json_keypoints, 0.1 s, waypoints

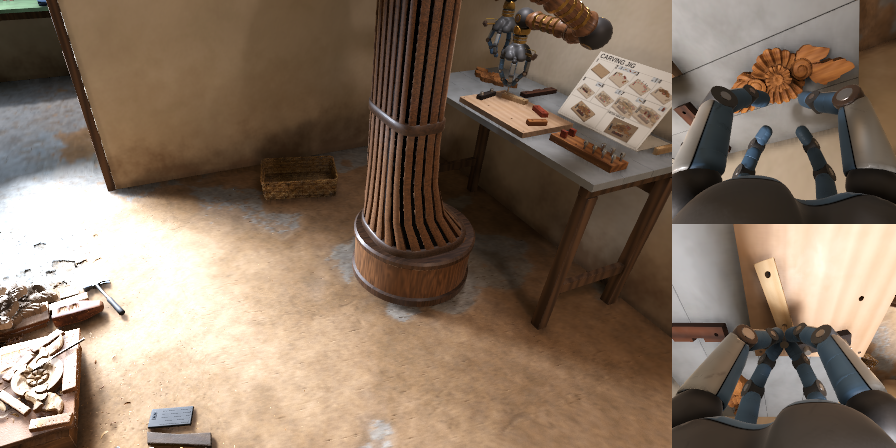R 510 121 102, 0 0 -100, -71 70 0, 11, tips 0 -14 179, 15 0 179, 0 16 179, -16 0 178. L 686 435 142, 0 0 -100, -44 90 0, 62, tips 0 41 179, 41 0 179, 0 -41 179, -41 0 178. Base. Camera -1059 -1568 808, 31 75 -58, 93 -37 1
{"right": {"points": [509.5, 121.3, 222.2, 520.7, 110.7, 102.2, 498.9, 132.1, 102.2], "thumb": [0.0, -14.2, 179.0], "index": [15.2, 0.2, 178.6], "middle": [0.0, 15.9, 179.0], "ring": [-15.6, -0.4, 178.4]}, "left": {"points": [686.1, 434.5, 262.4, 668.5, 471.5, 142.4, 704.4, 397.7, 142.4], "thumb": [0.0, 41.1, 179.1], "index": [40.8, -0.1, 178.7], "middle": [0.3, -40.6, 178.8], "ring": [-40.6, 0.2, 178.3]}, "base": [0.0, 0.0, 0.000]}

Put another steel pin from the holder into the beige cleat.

{"right": {"points": [508.5, 121.5, 207.2, 517.0, 114.4, 87.3, 502.6, 128.3, 87.1], "thumb": [0.0, -7.6, 175.1], "index": [6.7, 0.1, 173.9], "middle": [0.0, 6.1, 174.2], "ring": [-7.1, -0.4, 173.8]}, "left": {"points": [686.7, 433.3, 262.6, 668.3, 470.7, 142.8, 704.4, 396.8, 142.4], "thumb": [0.0, 41.2, 179.1], "index": [39.9, -0.1, 177.9], "middle": [0.9, -41.0, 178.8], "ring": [-40.3, 0.3, 178.2]}, "base": [0.1, -0.1, 0.000]}
